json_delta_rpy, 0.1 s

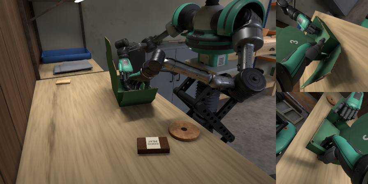R 456 -111 871, -1 -13 -99, 7 99 -13, 36, tips 15 29 124, 21 80 125, 4 80 125, -13 77 122, -28 72 110. L 497 148 896, 30 -2 -95, 5 100 -1, 0, tips 64 -96 80, 22 -72 101, 5 -75 107, -12 -70 101, -31 -62 87. Base. Camera 740 833 1241, -31 -86 -40, -94 34 -1

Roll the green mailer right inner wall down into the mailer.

{"right": {"position": {"x": -0.2, "y": -0.8, "z": 1.0}, "rotation": {"roll": 2.5, "pitch": -0.1, "yaw": -0.2}, "grip": 0.18, "thumb": {"thumb_x": 0.5, "thumb_y": 1.6, "thumb_z": -0.3}, "ring": {"ring_x": -0.8, "ring_y": -0.9, "ring_z": 0.0}}}
